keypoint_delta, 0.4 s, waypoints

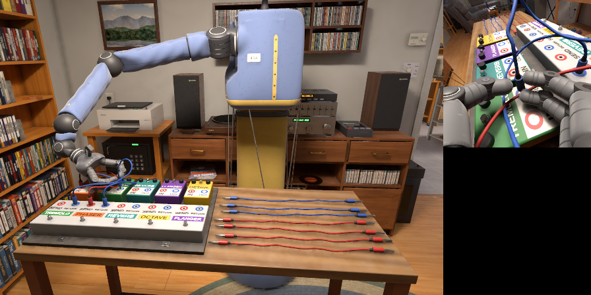R -397 445 922, 87 40 -29, -40 22 -89, 11, tips 0 -18 158, 15 17 160, -15 15 159. Base. Camera 537, 0 33 95, 100 1 0

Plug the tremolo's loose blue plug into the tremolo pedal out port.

R492487501500506510498497491t500496501i500503500m500507501 B500500500
